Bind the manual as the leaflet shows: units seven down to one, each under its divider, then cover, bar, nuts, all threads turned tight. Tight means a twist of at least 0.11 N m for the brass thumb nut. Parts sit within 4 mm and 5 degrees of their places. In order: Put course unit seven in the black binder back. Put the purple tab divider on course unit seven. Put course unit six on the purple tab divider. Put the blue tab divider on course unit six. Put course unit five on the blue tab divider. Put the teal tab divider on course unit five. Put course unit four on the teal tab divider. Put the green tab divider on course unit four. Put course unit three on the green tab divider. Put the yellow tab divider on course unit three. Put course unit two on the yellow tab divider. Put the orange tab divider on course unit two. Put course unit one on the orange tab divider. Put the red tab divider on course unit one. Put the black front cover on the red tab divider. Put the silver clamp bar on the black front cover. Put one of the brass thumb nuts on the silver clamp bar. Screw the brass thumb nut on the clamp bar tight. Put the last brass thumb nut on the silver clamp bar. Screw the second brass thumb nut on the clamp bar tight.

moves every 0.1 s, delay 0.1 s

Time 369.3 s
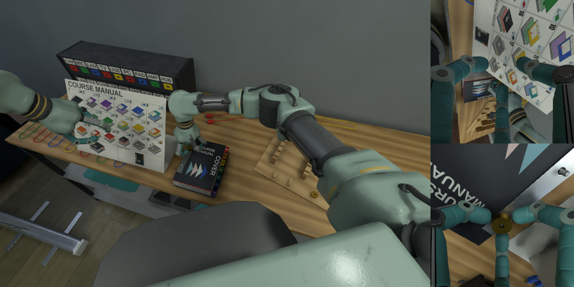C553 R474646356500600500400500496029t500477632i520511632m481511632e539572334 L408602343526589537455477586040t500528647i524486646m476486646e361554258 E487552

R501498499500428500500m499500501
R501498499500428500500
R502499499500428500500
R501499499500428500500
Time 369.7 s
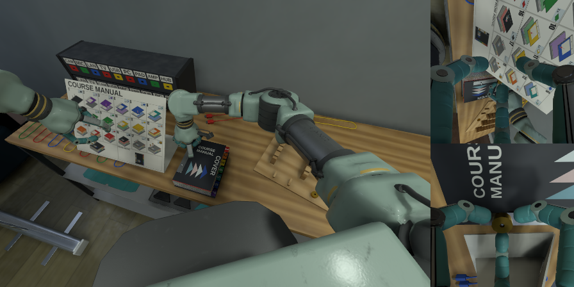C553 R474646356500600500432500426031t500477632i521512633m480511633e539575333 L408602343526589537455477586040t500528647i524486646m476486646e361554258 E487552

R501499499500428501500
R501498499500428501500
R501499499500428500500
R502499499500428500500
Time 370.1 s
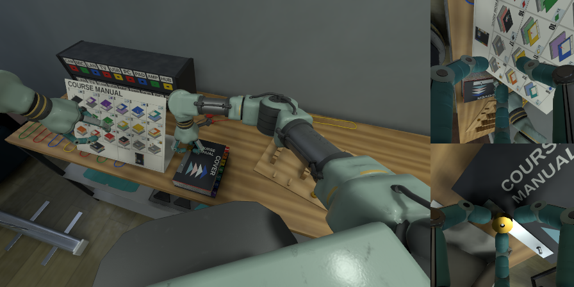C553 R474646356500600499505499400031t500477632i521512633m480511633e540578332 L408602343526589537455477586040t500528647i524486646m476486646e362554258 E487552

R501498499500428500500
R501499499500428500500
R501498499500428501500
R501499499500428501500
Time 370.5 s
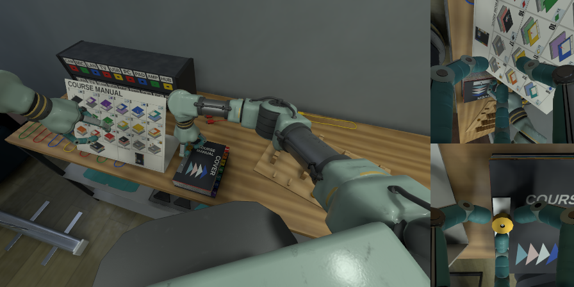C553 R474646356501600500574499433031t500477632i521512633m479511633e539581331 L408602343526589537455477586040t500528647i524486646m476486646e361554258 E487552

R501498498500440501500
R502499499500461500500
R501498499
hold
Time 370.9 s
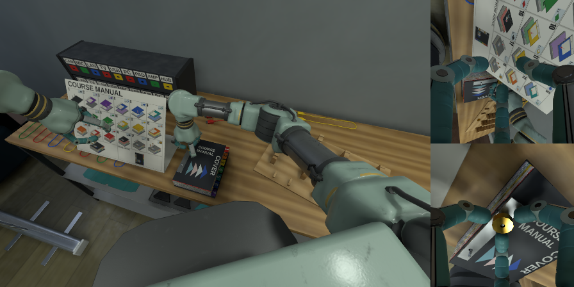C553 R474646356500600500599500487031t500477632i521512633m479511633e539583330 L408602343526589537455477586040t500528647i524486646m476486646e361554258 E487552

hold
hold
Rt500504501i496498500m504498500
Rt500505501i495498500m505498500
R501499499501500501500i495497500m505498500
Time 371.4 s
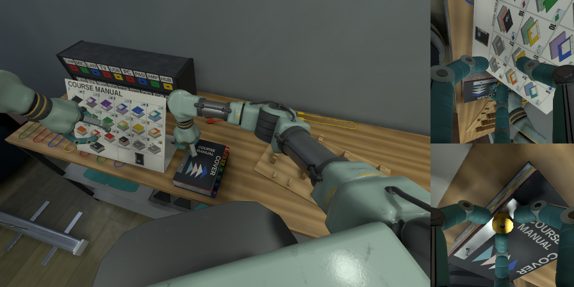C553 R474646356501600500600499490030t500477632i520511633m480511633e539583330 L408602343526589537455477586040t500528647i524486646m476486646e362554258 E487552

Rt500501499i497498498m503499498
Rt500506495i490494493m510494493
R501499499500503500500t500511492i484491487m516491487
R501498499500521500500t500512493i483490487m517490487
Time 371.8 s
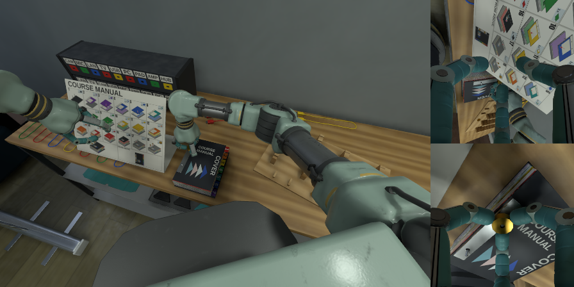C553 R474646356500600500600500490020t500482632i516509632m484509632e540583330 L408602343526589537455477586040t500528647i524486646m476486646e361554258 E487552

R501497499500543500500t500510494i485491489m515491489
R501497500500560500500i486492490m514491490
R501497500500568500500t500508495i487493491m512492491
R501497500501570500500i488493492m511492492
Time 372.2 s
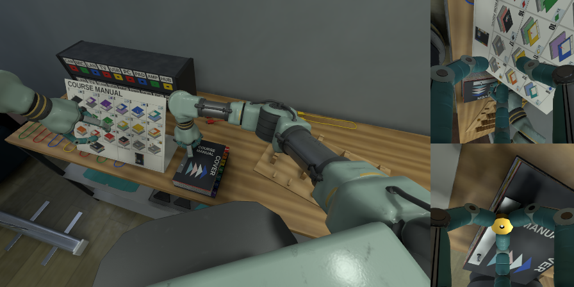C553 R474647356500600500590500457017t500483631i515508631m486509631e540582330 L408602343526589537455477586040t500528647i524486646m476486646e361554258 E487552

R501497500501571500500t500507496i489493493m510492493
R501497500500572500500t500506496i490494493m509493493
R501497500500572500500t500505497i491494494m509493494
R501498500500572500500i491495494m508494494
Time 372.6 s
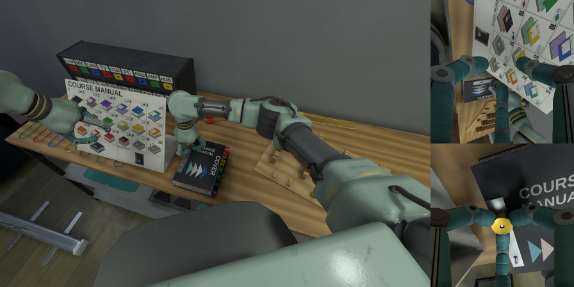C553 R474647356500600501535500406018t500483631i515509632m486509631e540580331 L408602343526589537455477586040t500528647i524486646m476486646e361554258 E487552

R501498500500572500500t500505497i492495494
R501498500500572500500i492496495m507494495
R502498500500572500500t500504497
R502498500500572500500e496487503
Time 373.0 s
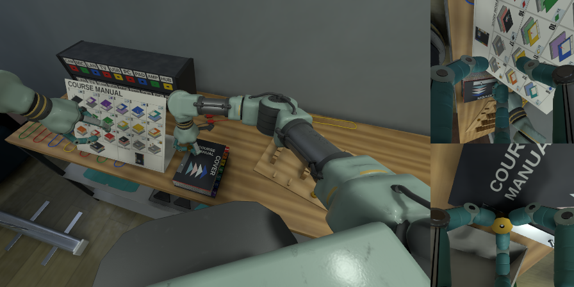C553 R474647356500600500458500409018t500482631i515508632m486509631e539577332 L408602343526589537455477586040t500528647i524486646m476486646e361554258 E487552

R502498499500571500500
R502497500500571500500
R502498499500571500500t500506497i490495494m508494494
R502497499500572500500
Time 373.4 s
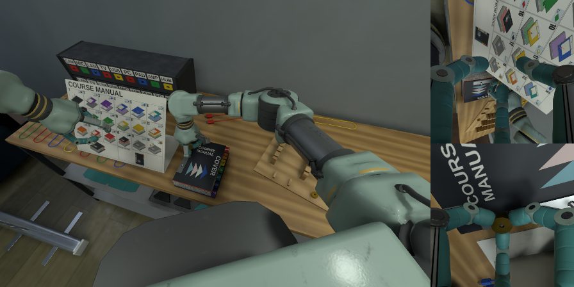C553 R474647356500600500406500465019t500482631i515508632m486509632e539574333 L408602343526589537455477586040t500528647i524486646m476486646e362555258 E487552

R502498499500572500500m508493494
R502498499500572500500
R502498499500572500500
R501497499500572500500
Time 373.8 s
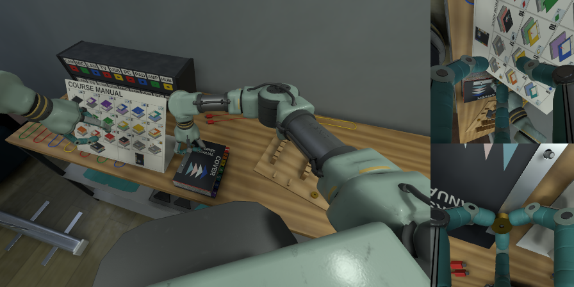C553 R474647356500600500409500541018t500482631i515508632m486509632e539571334 L408602343526589537455477586040t500528647i524486646m476486646e362555258 E487552

R501497499500571500500t500505497i492496494m507494494
R501497499500571500500
R501498498500568500500m507494495
R501497498500550500500
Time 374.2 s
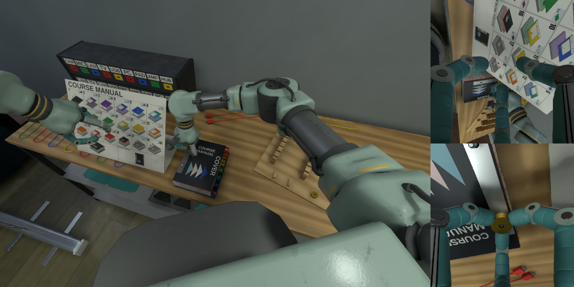C553 R474647357500600499464501593018t500482631i515508631m485508631e538567335 L408602343526589537455477586040t500528647i524486646m476486646e362555258 E487552

R501497498500529500500t500506497
Ri491496494m508494494
hold
hold
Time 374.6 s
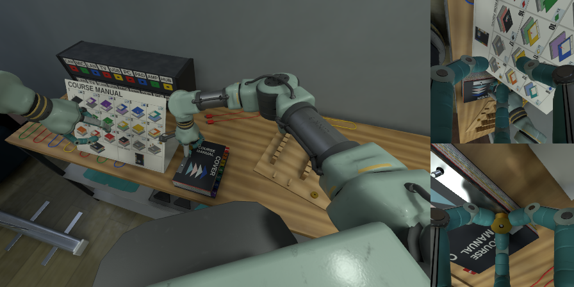C553 R474647356500600499506501600018t500482632i515508631m485508632e537565335 L408602343526589537455477586040t500528647i524486646m476486646e361555258 E487552

hold
Rt500503498i496498497m504497497
R501498498t500499500i500499500m501500500
Rt500498500i501501500m499501500
Rt500497500i502501500m498501500
Rt500496500i503502500m497501500
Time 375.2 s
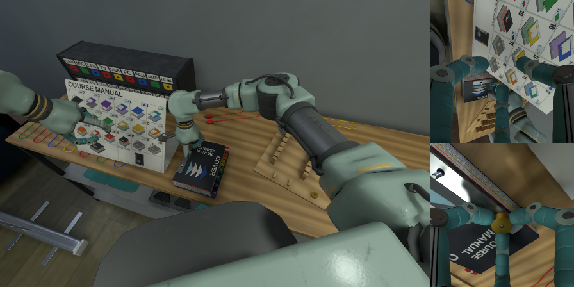C553 R474647356500600499508501600022t500480632i516509632m484510633e537565335 L408602343526589537455477586040t500528647i524486646m476486646e361555258 E487552

Rt500497500i503501499m498501499
Rm498500499
Ri501500500
R502499500501488500500m499501500
R502499500501468501500t500500501i501501501m499501501
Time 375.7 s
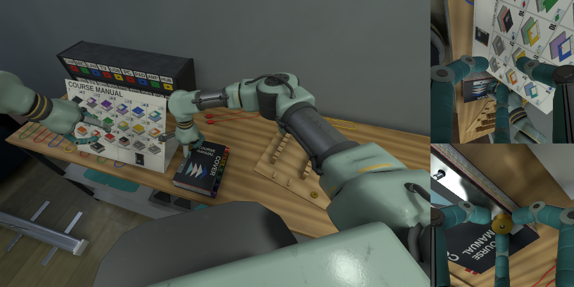C553 R474647356500600499508501600028t500477632i519511631m481510632e537565335 L408602343526589537455477586040t500528647i524486646m476486646e362555258 E487552

R502499499500448501500
R502499499500435500500
R501498499500430500500
R501499499500429500500
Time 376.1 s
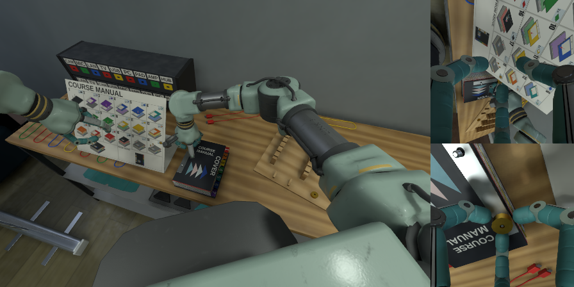C553 R474647356500600499464500593029t500477633i520511632m480511632e538568335 L408602343526589537455477586040t500528647i524486646m476486646e361555258 E487552

R501498499500429500500
R501499499500429500500
R501499499500428500500
R501498499500428500500
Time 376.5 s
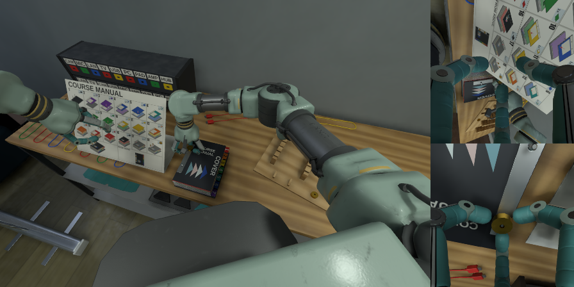C553 R474647356500600499409501542029t500477633i520511632m480511632e539571334 L408602343526589537455477586040t500528647i524486646m476486646e362555258 E487552

R501499499500428500500
R501498499500428501500
R501498499500428501500
R502499499500429500500e499506498
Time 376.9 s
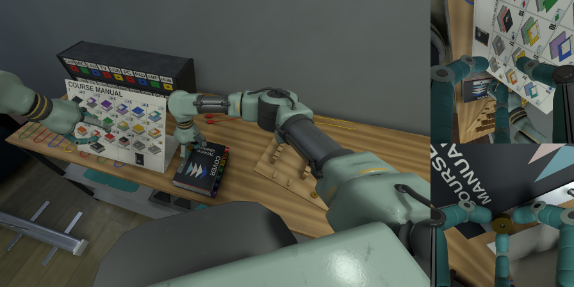C553 R474647356501600500406501465029t500477633i520511632m480511632e539575333 L408602343526589537455477586040t500528647i524486646m476486646e362555258 E487552

R502499499501429500500
R501499499500429500500
R501498499500428500500
R501498499500428500500
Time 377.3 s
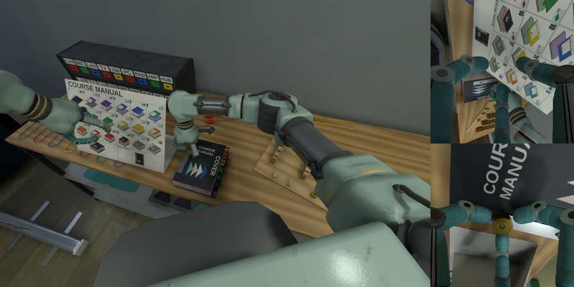C553 R474647356501600500458500409029t500477633i520511632m480511632e539577332 L408602343526589537455477586040t500528647i524486646m476486646e361554258 E487552

R501499499500428500500
R501498499500429500500
R501499499500429501500
R502499499500429501500
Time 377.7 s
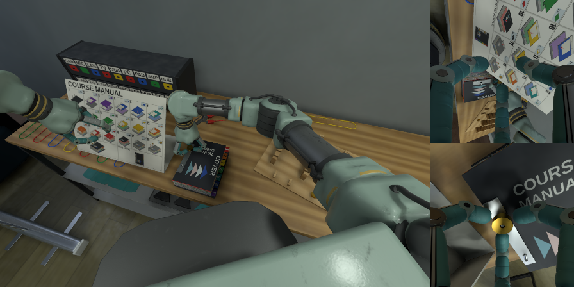C553 R474647356501600500535500406029t500477633i520511632m480511632e539579332 L408602343526589537455477586040t500528647i524486646m476486646e361554258 E487552

R502499499500428501500
R502498499500428500500
R501498499500440500500
R501498499500461500500
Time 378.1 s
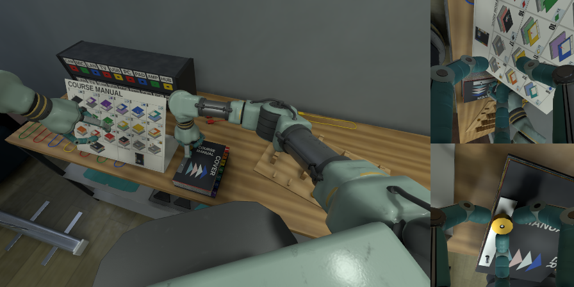C553 R474647356500600500591500458029t500477633i520511632m480511632e540582331 L408602343526589537455477586040t500528647i524486646m476486646e361554258 E487552

hold
R501499499
hold
hold
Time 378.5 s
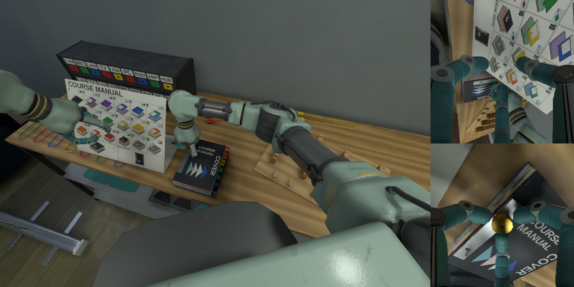C553 R474646356500600500600500490029t500477633i520511632m480511632e540583330 L408602343526589537455477586040t500528647i524486646m476486646e362554258 E487552

Rt500504500i497498500m504498500
Rt500505500i496498500
Rt500505500m504498500
Rt500501499i498499499m502499499
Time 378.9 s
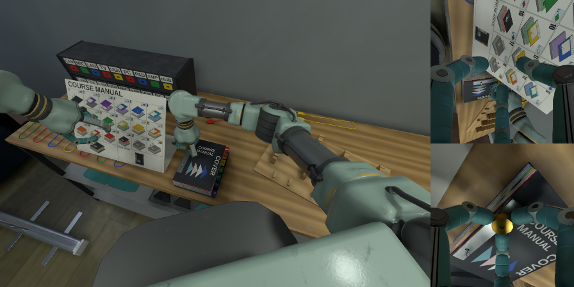C553 R474647356500600500600500491023t500481633i517510632m483510633e540583330 L408602343526589537455477586040t500528647i524486646m476486646e361554258 E487552

Rt500505496i492495495m509494494
Rt500510493i486492490m515491489
hold
Rt500509495i488493492m513492491
Rt500508496i490494494m511493493
Rt500507496i491494494m510493493
R501498499501503500500t500506497i492495495m509494494
R501498499501521500500i493495495m508494494
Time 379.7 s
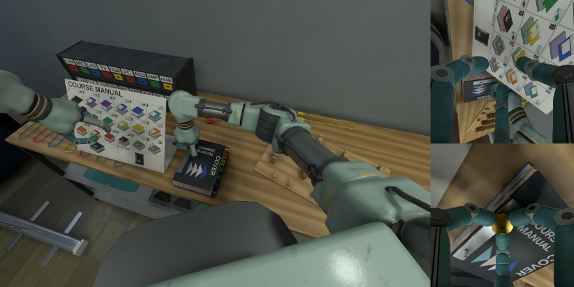C553 R474647356500600500600500491018t500483631i515509631m486509632e540583330 L408602343526589537455477586040t500528647i524486646m476486646e361554258 E487552

R501498499500543500500t500505497i494496496m507495495
R501498499500560500500t500504498m506495496
R501498499500568500500i494497497
R501498499500570500500m505495496
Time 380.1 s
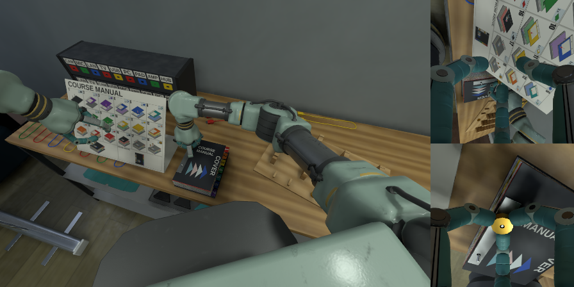C553 R474647356500600500594500466019t500483631i516508631m486509632e540582330 L408602343526589537455477586040t500528647i524486646m476486646e361554258 E487552

R501498499500571500500
R502498499500572500500
R502498499500572500500t500504498
R502498499500572500500m505495497
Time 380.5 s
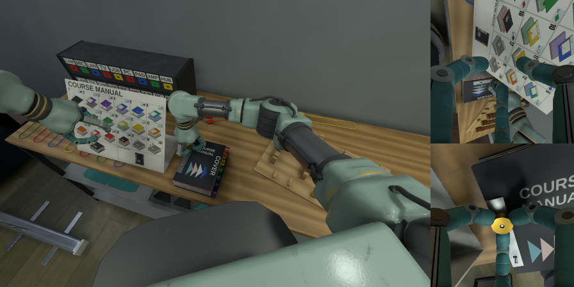C553 R474647356500600500535500407019t500482632i516508632m485509632e540580331 L408602343526589537455477586040t500528647i524486646m476486646e361554258 E487552

R501498499500572500500
R501498499500572500500
R501498499500568500500t500504498i494498497m505495496
R502498499500550500500
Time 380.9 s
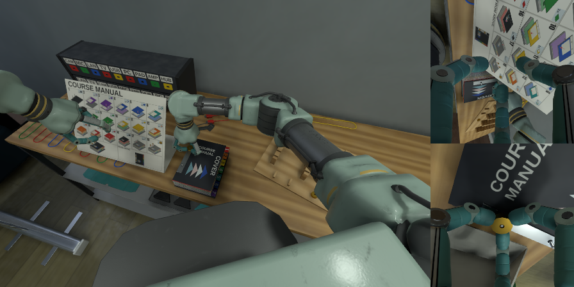C553 R474647356501600500459500409019t500482632i516508632m485509632e540577332 L408602343526589537455477586040t500528647i524486646m476486646e362554258 E487552

Ri495498497m504495496
hold
hold
Ri494497497
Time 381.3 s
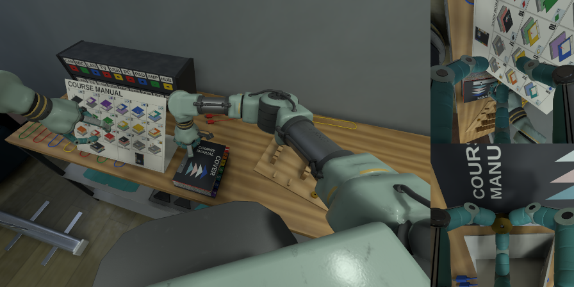C553 R474647356501600500425500434019t500482632i515509632m485509632e539576333 L408602343526589537455477586040t500528647i524486646m476486646e362554258 E487552

Rt500505497i493497495m507494495
R501498499500512500500t500506496i492496494m508493494
R501498499500533500500
R501498499500553500500t500506497i492496495
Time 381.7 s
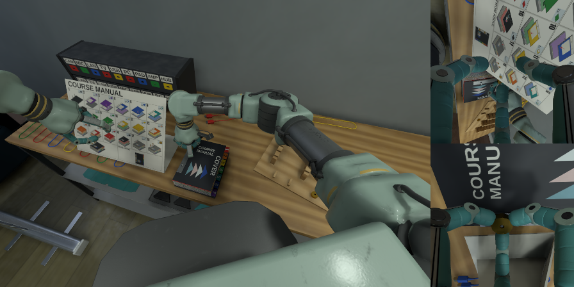C553 R474647356501600500423500436019t500482632i515509631m485509632e539576333 L408602343526589537455477586040t500528647i524486646m476486646e362554258 E487552

R502498499500565500500t500504498i495497497m505494496
R502498499500570500500
R502498499500571500500
R502498499500572500500m506494496
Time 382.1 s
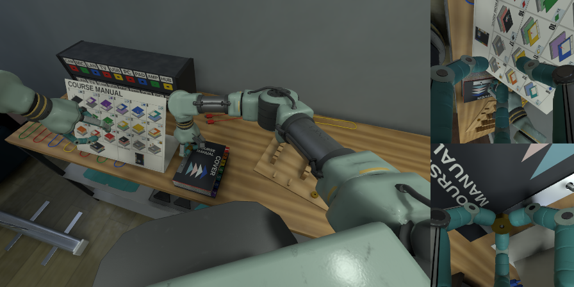C553 R474647356501600499400501493019t500482632i515509631m485509632e539573333 L408602343526589537455477586040t500528647i524486646m476486646e362554258 E487552

R501498499501572500500t500505497i493496495m507494495
R501498498501572500500t500506497i492496495m508493495e496487502
R501498498500572500500i491495494m509493494
R501498498500572501500t500504498i494497497m505495496
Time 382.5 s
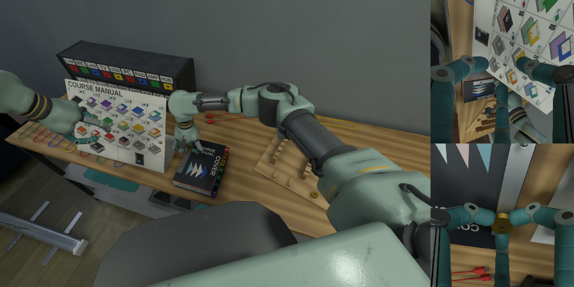C553 R474647356500600499418501558019t500482632i515508631m485509632e539570334 L408602343526589537455477586040t500528647i524486646m476486646e362554258 E487552

R501498499500572501500m505494496
R501498498500560500500m506494496
R501498499500539500500m505495496
hold
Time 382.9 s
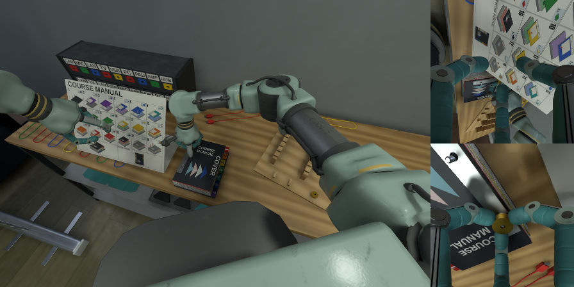C553 R474647356500600499483500599019t500482632i516507632m485508632e538566335 L408602343526589537455477586040t500528647i524486646m476486646e361554258 E487552

R501498499500507500500i492500496
R502498499i492501496m506494495
Rt500505497m507493495
Ri492501496
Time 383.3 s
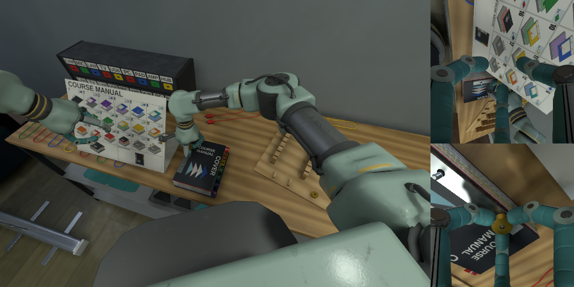C553 R474647356500600499508501600019t500483632i516506631m485509632e538565335 L408602343526589537455477586040t500528647i524486646m476486646e362554258 E487552

Rt500506496i489500494m509492493
Rt500511493i483496489m515488488
R502498499500502500500t500515490i479493484m519486483
R502498499500509500500i479494484
R502498499500515500500t500513491i480495485
R502497499501515500500t500512492i480495486m518486484
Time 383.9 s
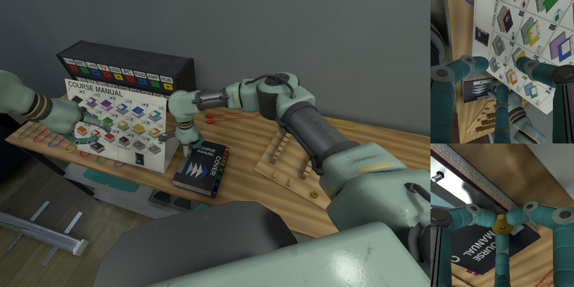C553 R474647356500600499512501599016t500484631i515505631m485509631e538565335 L408602343526589537455477586040t500528647i524486646m476486646e362554258 E487552

Ri480496487m517486485
Ri480498487m516485485
hold
Rt500511493i480499488m515484486
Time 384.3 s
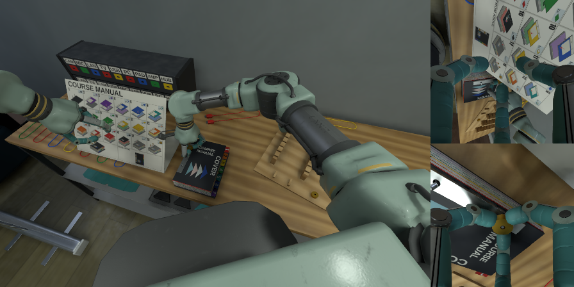C553 R474647356500600500522500598017t500484631i516504631m486510631e538564335 L408602343526589537455477586040t500528647i524486646m476486646e362554258 E487552

hold
Rt500506497i490498495m508492494
Rt500500499i499500500m501500500
Rt500499500i501501500m499500500
Rt500497499i501502499m498501499
R501499500t500497499i502502499m497501499
Rt500492500i505506500m493503500
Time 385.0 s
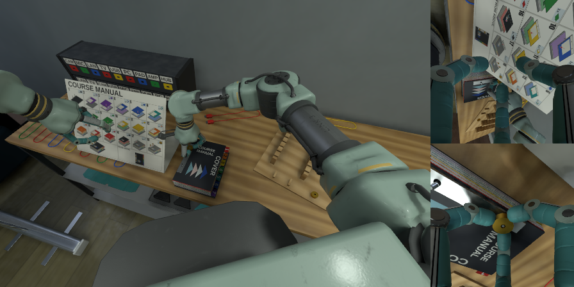C553 R474647356500600500523500597021t500482632i518505632m485512632e538564335 L408602343526589537455477586040t500528647i524486646m476486646e362554258 E487552

Rt500491501i507508501m492503501
Ri505507501m494502501
hold
Rt500499501
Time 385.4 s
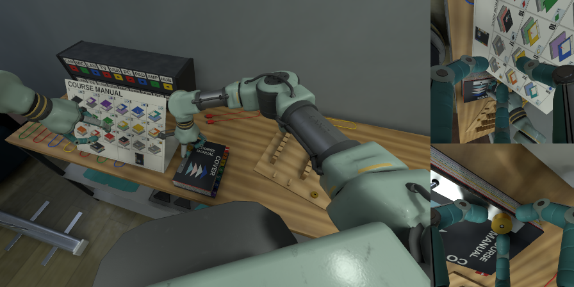C553 R474647356500600500523500597038t500473632i524513632m477514632e537564335 L408602343526589537455477586040t500528647i524486646m476486646e362554258 E487552

Rm499500500
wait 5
R502496499
R502494499
R502488499
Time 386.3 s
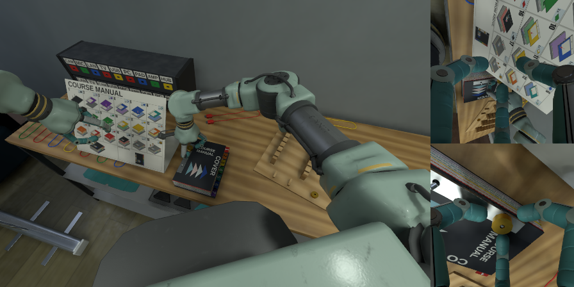C553 R474647356500600500523500597040t500472633i525514632m476514632e537564335 L408602343526589537455477586040t500528647i524486646m476486646e362554258 E487552

R501482499
R501477499
R501475498
R501476499
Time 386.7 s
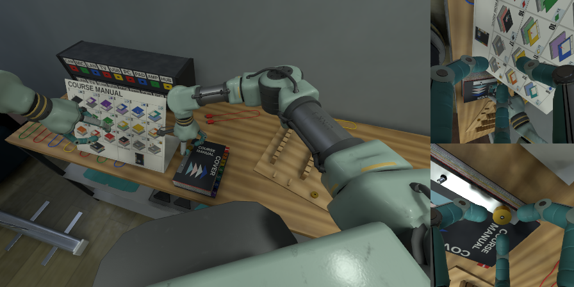C553 R474642356500600500523500597040t500472633i525514632m476514632e538561336 L408602343526589537455477586040t500528647i524486646m476486646e361554258 E487552

R501480499
R501486499
hold
hold
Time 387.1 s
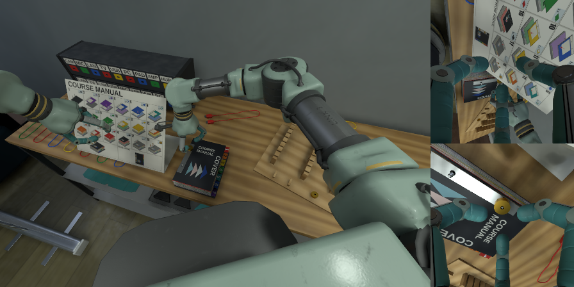C553 R474636356500600500523500597040t500472633i525514632m476514632e539557336 L408602343526589537455477586040t500528647i524486646m476486646e361554258 E487552

hold
hold
R507496501498498502500
R513492503495495505500
R524487507491490509500
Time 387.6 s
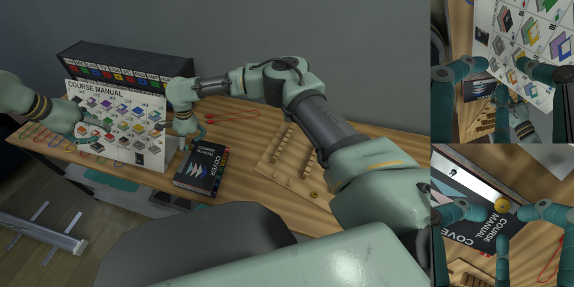C553 R474635357499600499522501598040t500472633i525514632m476514632e539556336 L408602343526589537455477586040t500528647i524486646m476486646e362554258 E487552

R534483509487486512500
R546480510485483516500
R554480508484482519500
R562483502486482522500
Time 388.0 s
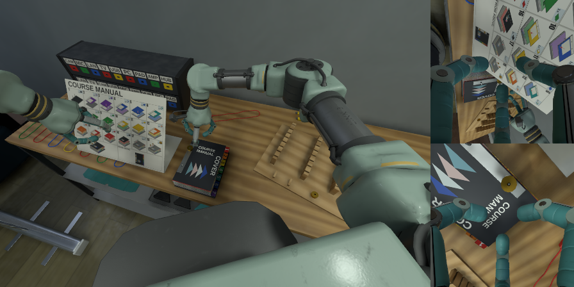C553 R485630359487598485506516598040t500472633i525514632m476514632e552558337 L408602343526589537455477586040t500528647i524486646m476486646e362554258 E487552

R568487496489482523500
R573491490494483523500
R576494485498485522500
R578497480502487519500
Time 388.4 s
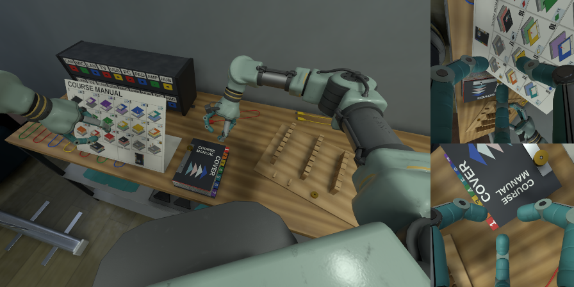C553 R502626358470591471485526595040t500472633i525514632m476514632e576563333 L408602343526589537455477586040t500528647i524486646m476486646e361554258 E487552

R578500476506489516500
R576503473510490511500
R575505470512490507500
R573508468514489502500
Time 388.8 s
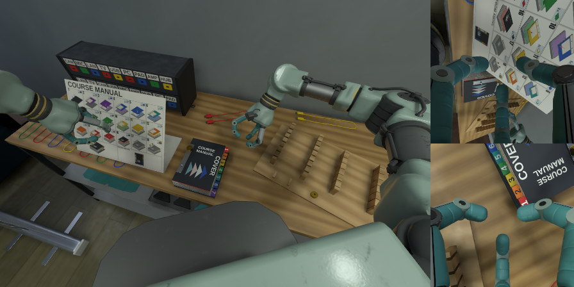C553 R529627350457586471467515593040t500472633i525514632m476514632e601567320 L408602343526589537455477586040t500528647i524486646m476486646e361554258 E487552

R571510466516488498500
R569512463517486494500
R568514461517484490500
R566516459516482488500
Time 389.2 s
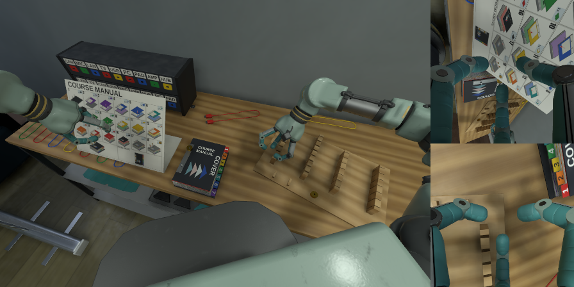C553 R552630340462591481454499589040t500472633i525514632m476514632e620565303 L408602343526589537455477586040t500528647i524486646m476486646e361555258 E487552

R564519458515481486500
R561521456513479484500
R558524454512478483500
R553525454510479484500
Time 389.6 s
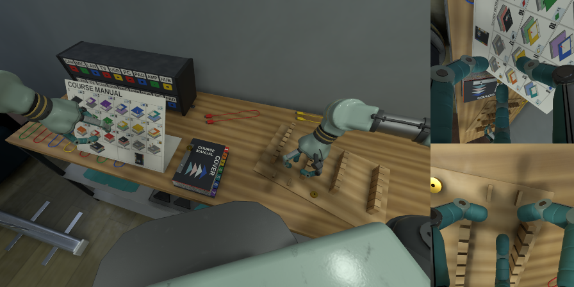C553 R570636329477597490439494579040t500472633i525514632m476514632e632560287 L408602343526589537455477586040t500528647i524486646m476486646e361555259 E487552

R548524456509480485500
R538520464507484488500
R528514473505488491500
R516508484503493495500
